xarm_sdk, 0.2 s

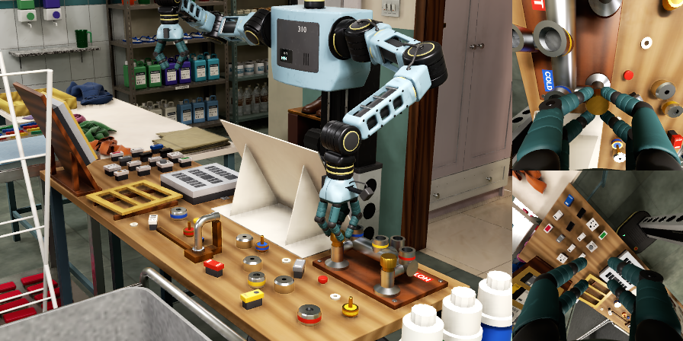R 321 -400 355, 0 0 -100, -71 71 0, 27, tips 19 -22 131, 19 22 131, -19 22 131, -19 -22 131. L 414 517 95, 0 0 -100, 100 7 0, 8, tips 19 11 130, 19 -13 131, -19 -11 130, -19 11 130. Base. Camera 1361 1524 684, -55 -77 -31, -81 58 -1
right.set_servo_cartesian([320.9, -400.1, 355.0, 179.8, -0.1, -134.9])
right.set_gripper_position(207)
right.move_thumb(18.6, -21.7, 131.2)
right.move_index(18.6, 21.7, 131.3)
right.move_middle(-18.6, 21.7, 131.3)
right.move_ring(-18.6, -21.8, 131.3)
left.set_servo_cartesian([413.7, 517.1, 95.4, -179.9, 0.0, 94.2])
left.set_gripper_position(64)
left.move_thumb(19.0, 11.5, 130.2)
left.move_index(18.6, -13.1, 130.5)
left.move_middle(-18.6, -10.9, 129.9)
left.move_ring(-18.6, 11.1, 130.0)
base.move(0.0, 0.0, 0.0)

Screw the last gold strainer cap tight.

right.set_servo_cartesian([320.9, -399.9, 355.0, 179.8, -0.1, -134.9])
right.move_thumb(18.6, -21.9, 131.3)
right.move_index(18.6, 21.7, 131.4)
right.move_middle(-18.6, 21.7, 131.4)
right.move_ring(-18.6, -21.7, 131.4)
left.set_servo_cartesian([414.1, 517.9, 96.0, -179.8, 0.1, 58.2])
left.set_gripper_position(0)
left.move_thumb(18.2, 2.2, 126.5)
left.move_index(18.6, 4.3, 122.6)
left.move_middle(-18.6, 2.8, 123.9)
left.move_ring(-18.6, -3.1, 124.0)
